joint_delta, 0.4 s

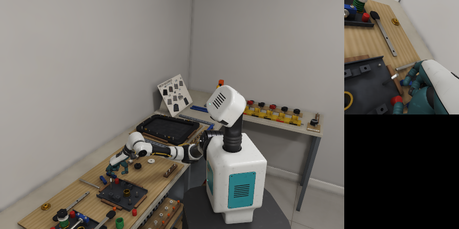R joints 9 48 120 39 -80 21, 470 -378 893, 0 -1 -100, 100 1 0, 20, tips 17 22 107, 17 71 108, 7 43 74, -10 41 66, -22 39 59. Torso joints 300. Base. Camera 338 784 1773, -12 -90 -42, -99 12 2

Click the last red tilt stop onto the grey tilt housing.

R477486582585488382501t500499500i500500500m500500499r500500500l500500499 B500500500
